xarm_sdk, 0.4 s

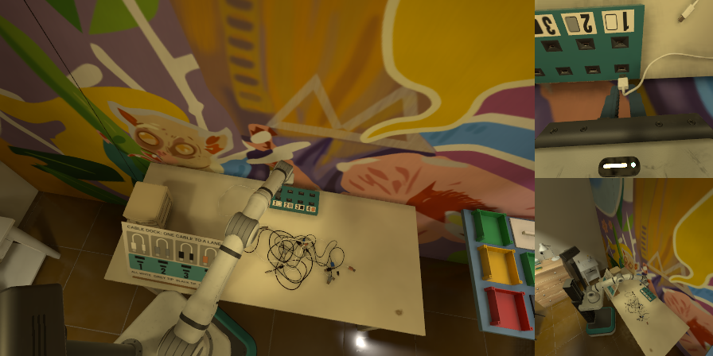R 831 176 841, 22 13 -97, -53 85 -1, 14. Base. Camera 173 -166 2194, 41 26 -87, 62 -78 6
arm.set_servo_cartesian([830.7, 175.6, 840.6, -179.5, 14.6, -148.1])
arm.set_gripper_position(110)
base.move(0.0, 0.0, 0.0)

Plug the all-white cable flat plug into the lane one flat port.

arm.set_servo_cartesian([833.9, 172.1, 829.2, -180.5, 15.1, -150.2])
arm.set_gripper_position(2)
base.move(0.1, 0.0, 0.0)
